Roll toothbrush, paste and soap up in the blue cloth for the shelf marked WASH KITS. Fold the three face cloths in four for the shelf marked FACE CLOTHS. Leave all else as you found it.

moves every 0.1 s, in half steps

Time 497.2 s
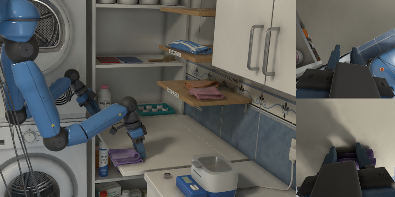C514 R501666653525596509532500405050e421633609 L444649742552585510468531410029e357638694

R478500491
R483500493
R487502494
R494500498
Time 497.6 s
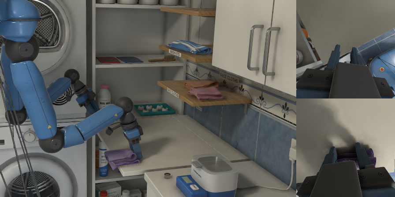C514 R498666652525596509532500405050e418635608 L444649742552585510468531410029e357638694

hold
hold
hold
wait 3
R508490502501500498500
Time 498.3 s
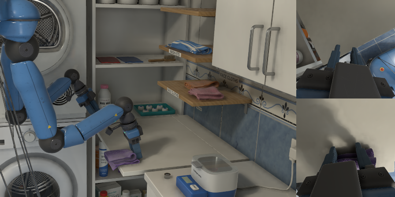C514 R498666652525596509532500405050e418635608 L444649742552585510468531410029e357638694

R515476507502498494500
R515464507501496490500
R510454503500492485500
R501450498498486480500
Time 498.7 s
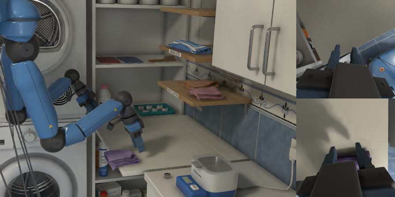C514 R501659653532594510535498406050e419634608 L444649742552585510468531410029e357638694

R493452496496482480500
R487462494496480480500
R485476493494480479500
R482488492491480481500
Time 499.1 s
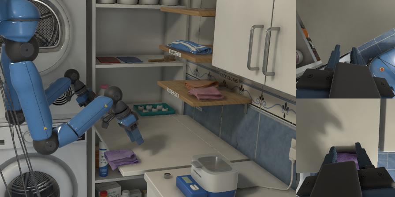C514 R498650651546588513549487414050e413636606 L444649742552585510468531410029e357638694

R478496489488480484500
R474498488486482483500
R470498488485482483503
R466498487486482483500
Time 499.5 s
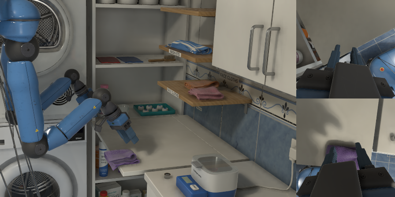C514 R492649649555583511558471424050e404637600 L444649742552585510468531410029e357638694

R464500487486480483500
R461500484486480485500
R461500485486482485500
R461500485486482483500
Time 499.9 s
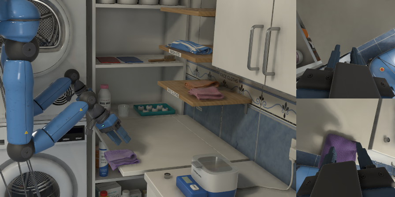C514 R483649646563577511564456437053e394638592 L444649742552585510468531410029e357638694

R461498485486482483500
R461498485486480483500
R462500488486480483503
R464500489484482484500
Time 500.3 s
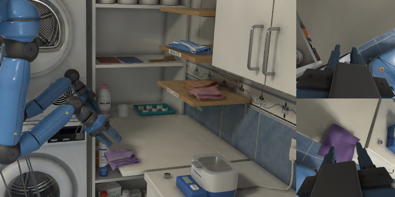C514 R474649643571570512566441453053e384636580 L444649742552585510468531410029e357638694

R468500488485482483500
R474502490486482483500
R475502492486484483500
R477504493485486481500
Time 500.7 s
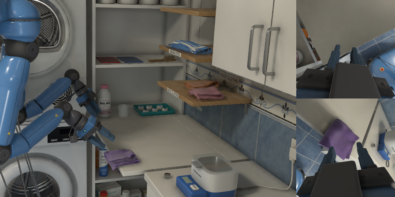C514 R468649641578561514562428469056e380632569 L444649742552585510468531410029e357638694

R480508491486486479500
R482512492486488479500
R482516492484488478500
R481520494484488478503
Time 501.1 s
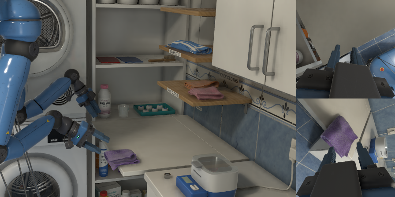C514 R464652640585549516552416484056e380628559 L444649742552585510468531410029e357638694

R483524495486488479500
R485526495485488481500
R485526495485488481504
R487526496485488481500
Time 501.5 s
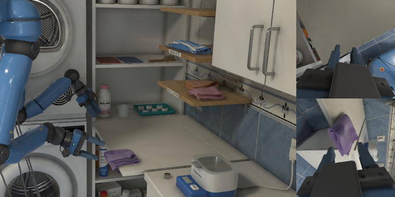C514 R461657639590539518540409497060e384626552 L444649742552585510468531410029e357638694

R489526496487490481500
R492520498490492486500
R496512499494496492500
R498506499497498497500
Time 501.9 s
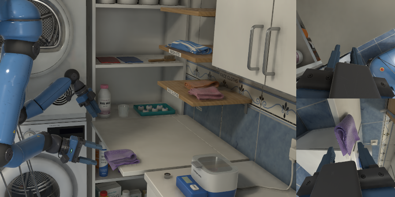C514 R459661638593531521530405506060e387625550 L444649742552585510468531410029e357638694

hold
hold
hold
R502504501501500496500
R503512503502498494506
